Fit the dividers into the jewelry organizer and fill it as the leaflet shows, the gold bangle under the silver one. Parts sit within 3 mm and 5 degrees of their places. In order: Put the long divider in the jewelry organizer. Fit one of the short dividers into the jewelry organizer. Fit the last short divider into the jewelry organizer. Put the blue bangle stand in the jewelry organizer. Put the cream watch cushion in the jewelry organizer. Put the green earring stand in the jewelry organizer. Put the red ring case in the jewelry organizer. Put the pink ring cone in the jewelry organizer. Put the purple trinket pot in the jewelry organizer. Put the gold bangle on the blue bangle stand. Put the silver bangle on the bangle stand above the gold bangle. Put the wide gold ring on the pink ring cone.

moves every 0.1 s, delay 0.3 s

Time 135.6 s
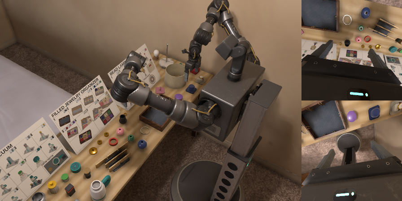C545 R569780584500600500562500578110e603687630 L479779528500600500438500422110e476699468

hold
R500498500 L500498500
R500494500e500494500 L500494500e500494500
R500489500e500489500 L500489500e500489500
R500484500e500484500 L500484500e500484500
R501479500e501480500 L501479499e500480500
R500475500e502476500 L501475499e501477499
R500476500e501478500 L500476500e501478500
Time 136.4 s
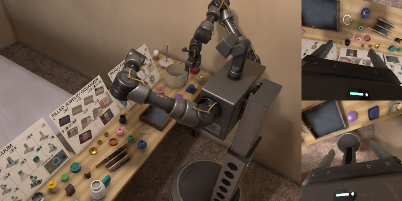C545 R569776584500600500562500578110e603685630 L479775528500600500438500422110e476696468

R500477500e501479500 L500477500e501478500
R501480500e500480500 L500479500e500480500
R500480500e500479500 L500480500e500480500
R500481500e499480500 L500481500e500480500
R500481499e499480500 L500481500e500480500
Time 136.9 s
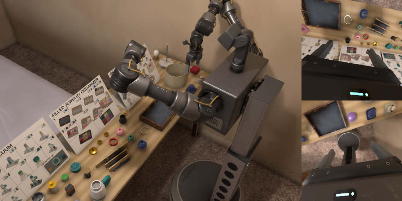C545 R569763584500600500562500578110e604673630 L479762528500600500438500422110e476684468

R501479499e500480500 L500479500e500480500
R501480500e500480500 L501480500e500481500
R500481500e500480500 L501481500e500480500
R500481500e499481500 L500481500e500481500
R500481500e499481500 L500481500e500481500
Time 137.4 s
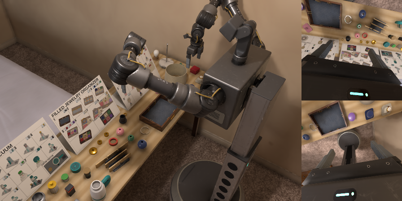C545 R569753583500600500562500578110e604662630 L479752528500600500438500422110e476673468

R500479500e500480500 L500480500e500480500
R500480500e500480500 L500480500e500480500
R500481500e500481500 L500480500e500481500
R500481500e500481500 L500480500e500481500
R500480500e500480500 L500480500e500480500
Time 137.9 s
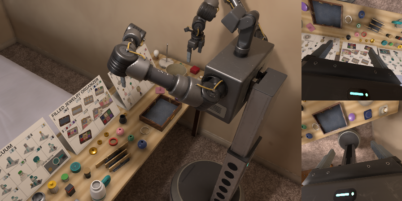C545 R569741583500600500562500578110e604651630 L479740528500600500438500422110e476662468

R500482500e499481501 L500482500e499481500
R501486500e497484501 L501486499e498483500
R501491500e497489501 L500491500e499488500
hold
L500500500
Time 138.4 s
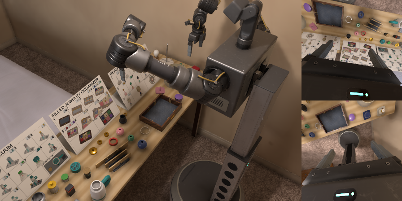C545 R569731584500600500562500578110e603640630 L479730528500600500438500422110e476652468

hold
hold
hold
R503510506500502500500 L497509495500505500495e500498496
R506522513500505500500 L493522489500511500487e500498492
R509532518500508500500 L490532484500516500500e496508488
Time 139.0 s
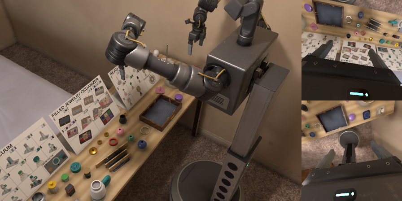C545 R569730584500600500562500578110e603637630 L479729528500600500438500422110e475649468

R512539523500509500500 L488540481500520500489e491520486
R513543524500510500500 L486543479500522500500e489525485
R514544522500510500500 L486544478500522500492e490525486
R516544518500510500500 L487544478500522500500
R518544515501511501500 L487543478501521500491
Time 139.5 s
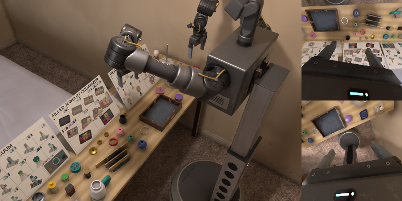C545 R573743591500600500570500571110e604648638 L475742521500600500422500438089e474653463

R520546511501511501500 L487543478501522500500e492534482
R521545506500510500500 L488542478500522501492e494533485
R522546502500511500500 L487544478500522501500e495535483
R522545498500511500500 L487543479500521500492e497534485
R524545493500510500500 L486544477500522500500e498534483
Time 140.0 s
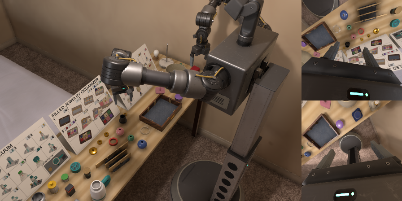C545 R581765600500600500582500557110e608671648 L468764511501600500404501471072e469668455

R525543490500510500500 L487543478501522501492e500533484
R525541489501510501500 L487544478500522501500
R523539488500509501500e515547497 L487545477500522500491
R517530491500507500500e517538498 L486543479501522500500e502529489
R513521495500505500500e512525498 L487543479500522501493e506533491
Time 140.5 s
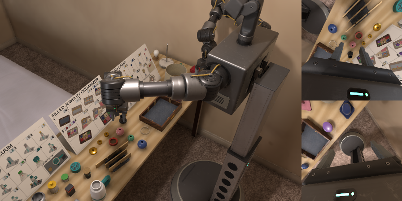C545 R594793599500600500593500538110e612695650 L460790497500600500401500517048e467687447

R507510497 L487544478500522501500e504529497
L487543479501521500495e504526500
L489540483501518500500
R500500500 L492535488500514501500
L495528493500508501500
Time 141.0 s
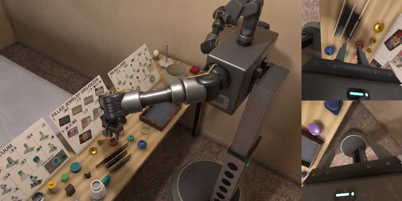C545 R603807595500600500596500527110e618712649 L453815485500600499417501556032e469703444

L498521497500504501500
L500511499
hold
L500500499
hold
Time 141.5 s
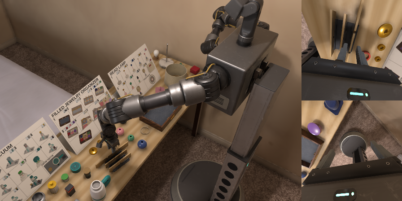C545 R603807595500600500596500527110e618712649 L449833479500600500431500573027e471714448

L500501500
L500511501
L501520501
L501521501501500499500
L500516500
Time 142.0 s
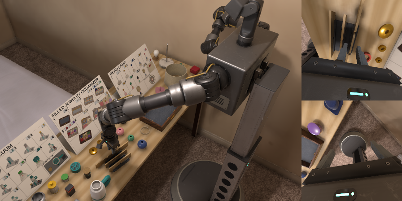C545 R603807595500600500596500527110e618712649 L449834479500600500432500573027e471715448

L500508500
hold
hold
L500500500500500501473
hold
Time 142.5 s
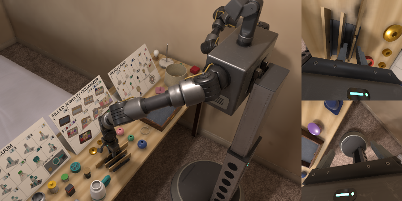C545 R603807595500600500596500527110e618712649 L449843479501600500432500573027e473722452

L500500500
hold
hold
hold
hold
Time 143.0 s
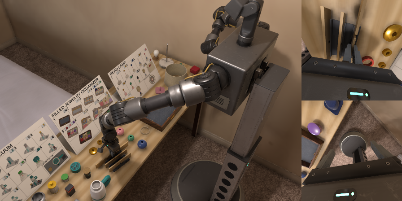C545 R603807595500600500596500527110e618712649 L449843479500600501432499573006e473722452

hold
L500487500
L500473500
L500463500
L502458502
L508460508499499499500
L515466517499498499500
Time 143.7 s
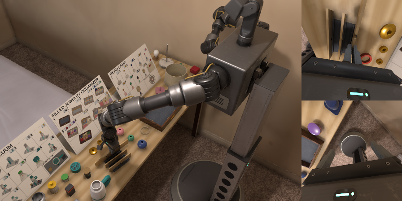C545 R603807595500600500596500527110e618712649 L449835479499600501431499573005e472718449

L524476528500498499500
L530485535500498499500
L533493539500497500500
L534498540500497500500
L536500541500497499500
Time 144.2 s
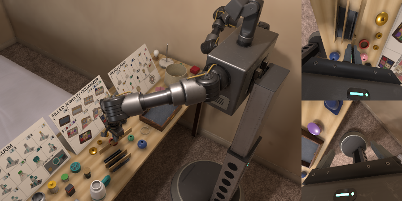C545 R603807595500600500596500527110e618712649 L457817488500600500430500571005e470706444

L535500540
L534500540500498500500
L534500540500497500500e505507541
L535499540500497500500
L535499541500497500500
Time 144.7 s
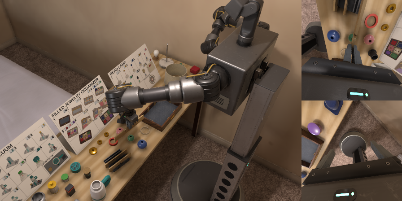C545 R603807595500600500596500527110e618712649 L476816511500600500426500568005e469709460

L535500540500497500500
L535500540500497500500
L534500540500497500500e518507546
L534499540500497500500e520505545
L534499540500498500500e523506543
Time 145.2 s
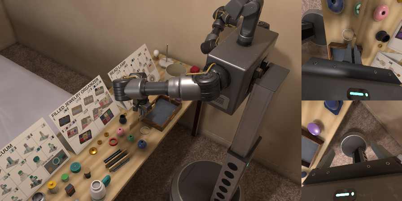C545 R603807595500600500596500527110e618712649 L494816533500600500422500563005e474714482

L535501540500498500500e526507541
L534505538500497500500e528509538
L531509535501497500500e529510535
L523516527
L516522519500499500500
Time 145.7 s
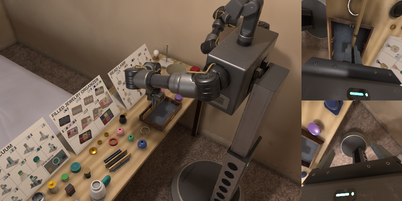C545 R603807595500600500596500527110e618712649 L513816555500600500419500559005e485718506

L508524509500499500500
L502521503
L500512500
hold
hold
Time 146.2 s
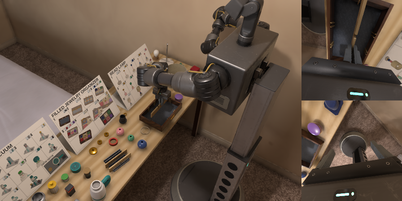C545 R603807595500600500596500527110e618712649 L523827566500600499417501556005e499726520

hold
L500500500
L500502500502500499500
L501504499503500498500
L500505498503499498500
L500506499
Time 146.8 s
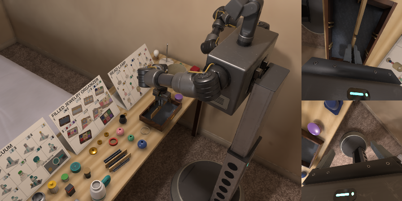C545 R603807595500600500596500527110e618712649 L523829566500600500417500556005e500728519

L500505500
L500504499
L500504499499501501500
L500503500498501501500
L500503500498500501500
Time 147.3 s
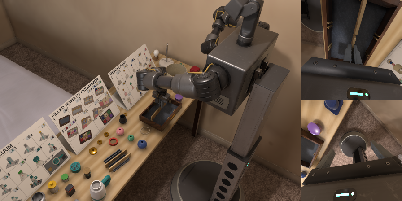C545 R603807595500600500596500527110e618712649 L523832566502600504417500556005e499730517

L500503500498500502500
L500504500
L501504501
L501505501
L500505500
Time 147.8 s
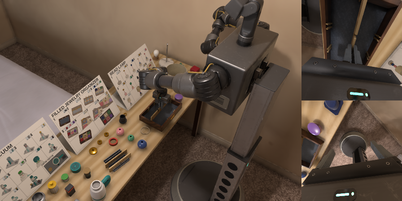C545 R603807595500600500596500527110e618712649 L523834566500600501417500556005e502731519

L500505499
L500505500
L500505500
L500505500
L500505500
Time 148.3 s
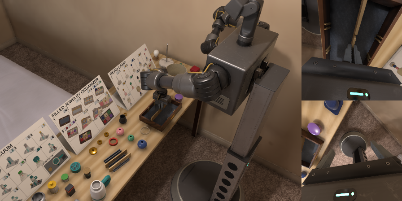C545 R603807595500600500596500527110e618712649 L523837566500600500417500556005e504732519

L500505499
L500505499
L500505500
L500505500
L500505500
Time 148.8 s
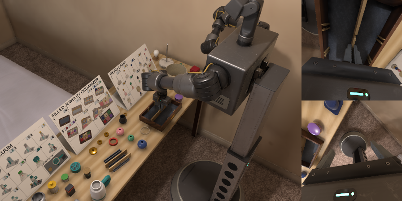C545 R603807595500600500596500527110e618712649 L523839566500600500417500556005e505734519

L500504500
L500500500
hold
hold
hold
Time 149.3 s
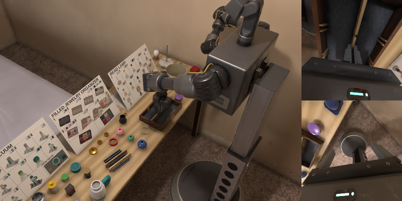C545 R603807595500600500596500527110e618712649 L523842566500600500417500556005e506736520

hold
hold
L500500500500500500515
hold
hold
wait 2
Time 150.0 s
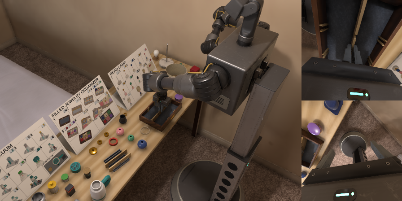C545 R603807595500600500596500527110e618712649 L523842566500600500417500556013e506736520

hold
L500487500
L499474498
L493471489
L486474478500501500500
L479482467499502500500
L474489459499502500500
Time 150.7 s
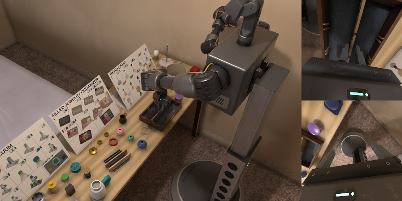C545 R603807595500600500596500527110e618712649 L523838566500600501417500556020e503733519

L471495455500503499500e468490460
L471499455500503499503e472491459
L472500455500503500500e476493458
L472500454500503500500e478493456
L472500454e481492456
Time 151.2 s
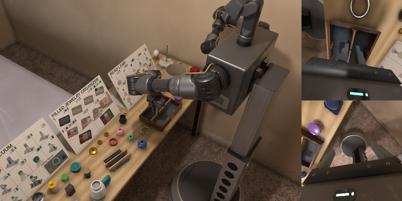C545 R603807595500600500596500527110e618712649 L511827548500600500419500559020e486726502

L471500455500502500500
L471500456500503500500
L471500455499503500500
L472500455500503500500
L472500455500503500500e494488457
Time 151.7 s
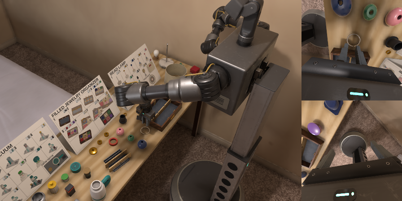C545 R603807595500600500596500527110e618712649 L496827523500600501422500563023e475721478

L472500455500503500500e496486460
L471500455500502500503
L472500455500502500500
L471500454500503500500
L471501455500503500500
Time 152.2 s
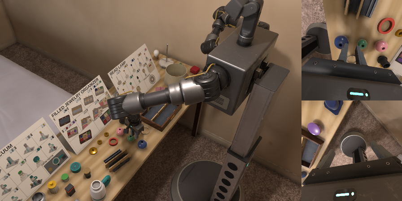C545 R603807595500600500596500527110e618712649 L480827498500600500426500568023e471715454

L473502456500502500500
L475504460500502500500e504494479
L479508467500502500500
L486512478
L494514489
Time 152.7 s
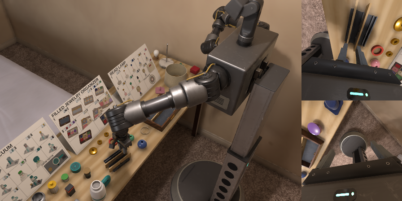C545 R603807595500600500596500527110e618712649 L465828473500600500430500571026e473711434

L497508497
hold
L500500501
hold
hold
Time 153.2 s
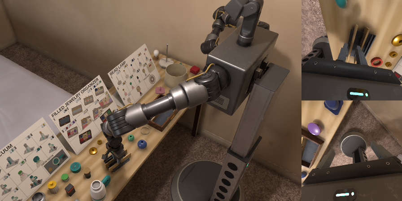C545 R603807595500600500596500527110e618712649 L458833462501600500431500572026e474713431

hold
L500511500500501500500
L500522500
L500522500
L499516501
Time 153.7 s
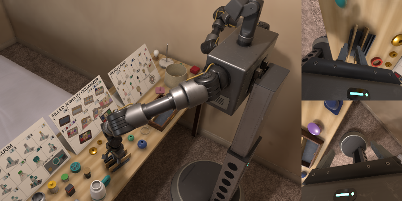C545 R603807595500600500596500527110e618712649 L458834463500600500431500572026e474713431

L500508500
hold
hold
L500500500500500501474
hold
